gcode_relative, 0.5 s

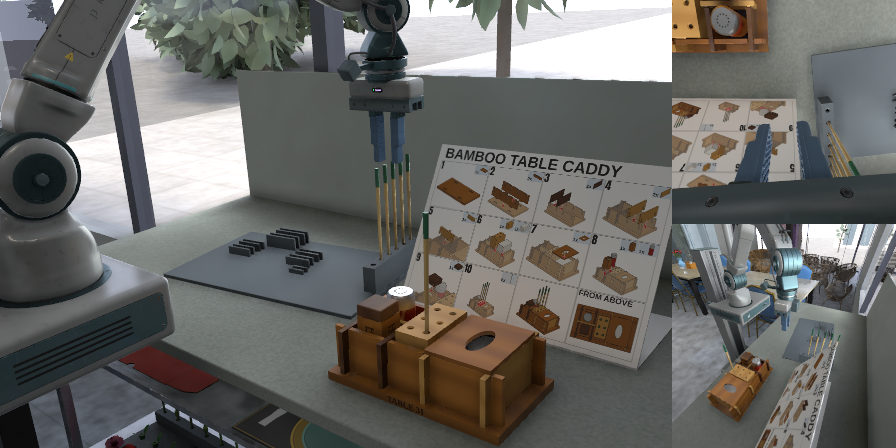R 535 -239 1092, -1 0 -100, -10 100 0, 22. Base. Camera -325 -913 1345, 69 65 -32, 66 -75 -7

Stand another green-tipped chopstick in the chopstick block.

G91 G1 X77.4 Y83.2 Z-11.1 A0.2 B0.1 C2.1 S22.3
